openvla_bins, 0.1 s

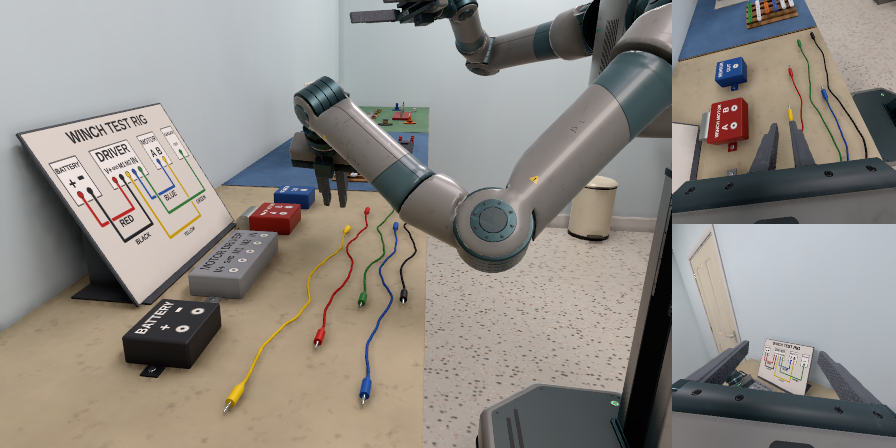R 78 -479 1165, -87 23 -45, -46 -3 89, 128. L -1 -51 1065, 9 55 83, 98 11 -18, 21. Camera 1187, 0 -95 -32

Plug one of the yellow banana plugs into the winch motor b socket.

128 128 128 128 128 128 255 130 133 135 127 129 127 42
